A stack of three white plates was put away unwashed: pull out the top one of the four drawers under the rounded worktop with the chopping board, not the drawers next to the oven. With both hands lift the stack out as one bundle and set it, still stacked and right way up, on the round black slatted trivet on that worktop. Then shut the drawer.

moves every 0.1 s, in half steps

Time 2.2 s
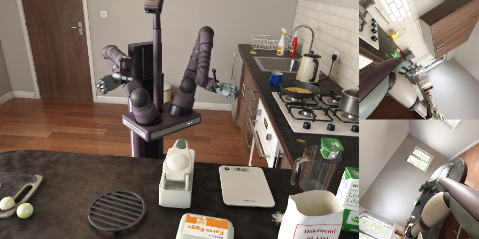C526 R432601560552485416415502447114t515476637i521609641m504609641r487610636l472611618e392602702 L554619595463483409407504537114t515524637i521391641m504391641r487390636l472389618e542571720

Rt500501500i500499500m500499500r500499500l500499500
R499502496501502496500t500511502i500488500m500488500r500488500l501490503
R493506490504506491500t500512502l501488502
R488514479506512484500t500516501i500489500m500488500r500488500l500486501
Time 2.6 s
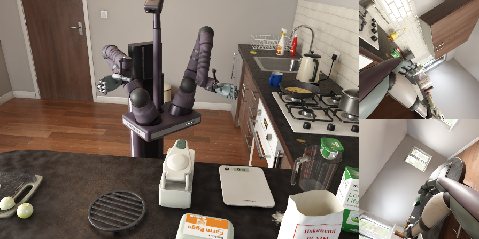C526 R431601559550484415414505449096t515487639i521598641m504598641r487599636l473599621e392601701 L554619594463483409407504537114t515524637i521391641m504391641r487390636l472389618e542571720

R482520468508518477500t500514500i500488500m500488500r500488500l500489500
R483524463509520474500t500512500i500488500m500488500r500488500l500489500
R486522465509520474500t500512500i500488500m500488500r500488500l500488500
R490518474508518479500t500511500i500488500m500488500r500488500l500489500
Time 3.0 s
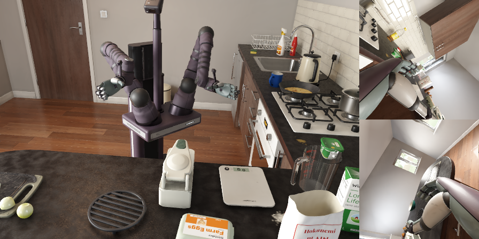C526 R427605552537483409411521460063t515504640i521583641m504583641r488583636l473583621e392594692 L554619594463483409407504537114t515524637i521391641m504391641r487390636l472389618e542571720

R494516481508514483500t500510500i500488500m500488500r500488500l500489500
R498516484506512486500i500488500m500488500r500488500l500489500
R498520480508514483500t500504500i500495500m500495500r500495500l500495500
R499526475510518478500t500504500i500495500m500495500r500495500l500496500
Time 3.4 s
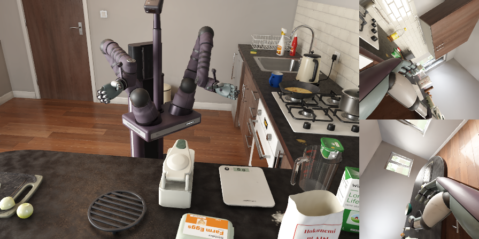C526 R426609549528484405411532468042t515513640i521570641m504571641r488571636l473572621e394589686 L554619594463483409407504537114t515524637i521391641m504391641r487390636l472389618e542571720

R501534468513524473500t500502500i500499500m500499500r500497500
R505542465515526471500t500501500i500494499m500496499
R510548464515528471500t500503500i500498500m500498500
R513550465515530471500t500508499i500496499m500497499
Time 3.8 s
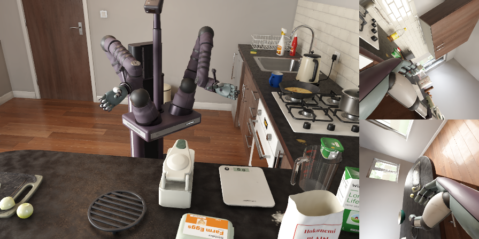C526 R426617542510489401414549486035t515516640i521566640m504567640r488568636l473570621e399581672 L554619594463483409407504537114t515524637i521391641m504391641r487390636l472389618e542571720

R517552466516530470500t501516497i500492498m500496499
R520554467516530470500t500499500i500501500m500501500
R522556469516530470500m500502501 L501498502
R525558470516530470500
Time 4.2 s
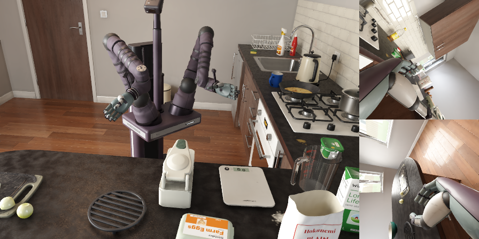C526 R428627536490499401424565507033t515518639i521566640m504567640r488568636l473570621e407575655 L554619594463483409407504536114t515524637i521391641m504391641r487390636l472389618e542571720

R525560470517530472500
R527562471519530472500
R527564471519530472500
R529566471519530472500
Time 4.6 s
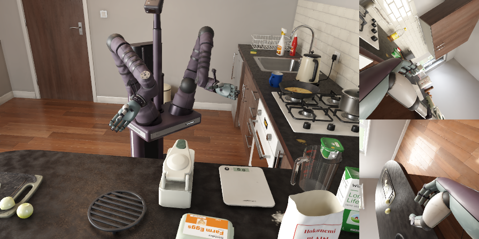C526 R432639531473513405439575527034t515517639i521566640m504567641r488568636l473570621e415573639 L554619594463483409407504536114t515524637i521391641m504391641r487390636l472389618e542571720

R527568471519530472500
R527568471519530474500
R527568471519530474500
R527570471519530474500
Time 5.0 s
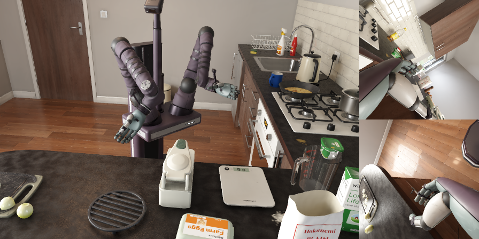C526 R436652526459529414459579546034t515517639i521566640m504567641r488568636l473570621e424575625 L554619594463483409407504536114t515524637i521391641m504391641r487390636l472389618e542571720

R525570472519528474500
R520564476518526476500
R515554479515522481500
R510542485513518486500
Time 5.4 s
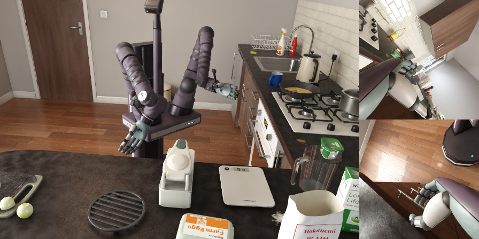C526 R439665522451544425478577560034t515517639i521566640m504567641r488568636l473570621e431579613 L554619594463483409407504537114t515524637i521391641m504391641r487390636l472389618e542571720

R507532490509512489500
R507532490509512489500
R508540485511516487500
R509550481514520484500
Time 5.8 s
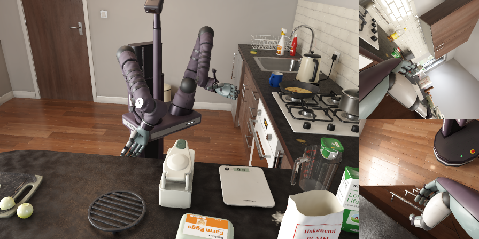C526 R441672520448552433490574566034t515517639i521566640m504567641r488568636l473570621e434582607 L554619594463483409407504537114t515524637i521391641m504391641r487390636l472389618e542571720

R508558477518522482500
R505552480516520483500
R504542484513516488500
R502524491508510491500
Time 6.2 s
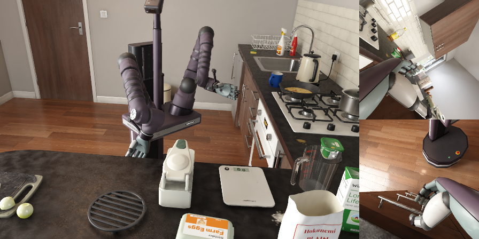C526 R442681517445563445505568573034t515517639i521566640m504567641r488568636l473570621e436588598 L554619594463483409407504537114t515524637i521391641m504391641r487390636l472389618e542571720

hold
hold
R501498502
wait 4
R499496504
hold
